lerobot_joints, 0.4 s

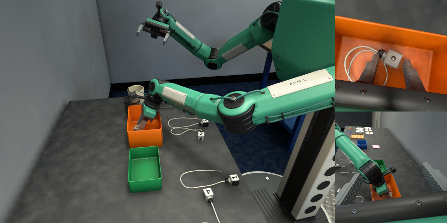R joints 27 42 12 96 -70 85 -66, 595 -380 375, 38 91 -20, 90 -31 30, 110. L joints 65 -12 -86 51 -141 69 66, 696 -190 39, 47 -4 -88, -10 -100 0, 44. Torso joints 685. Camera 722 623 636, -16 -82 -54, -98 20 -2
{"right_j1.pos": 27.2, "right_j2.pos": 42.3, "right_j3.pos": 12.2, "right_j4.pos": 96.4, "right_j5.pos": -69.8, "right_j6.pos": 84.9, "right_j7.pos": -65.6, "right_grip.pos": 100, "left_j1.pos": 65.2, "left_j2.pos": -12.4, "left_j3.pos": -86.3, "left_j4.pos": 51.5, "left_j5.pos": -141.0, "left_j6.pos": 68.7, "left_j7.pos": 66.0, "left_grip.pos": 40, "t1.pos": 685.3}

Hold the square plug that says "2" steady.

{"right_j1.pos": 27.1, "right_j2.pos": 42.3, "right_j3.pos": 12.2, "right_j4.pos": 96.4, "right_j5.pos": -69.8, "right_j6.pos": 84.9, "right_j7.pos": -65.6, "right_grip.pos": 100, "left_j1.pos": 68.6, "left_j2.pos": -11.0, "left_j3.pos": -84.4, "left_j4.pos": 56.5, "left_j5.pos": -139.0, "left_j6.pos": 73.5, "left_j7.pos": 66.2, "left_grip.pos": 40, "t1.pos": 685.3}
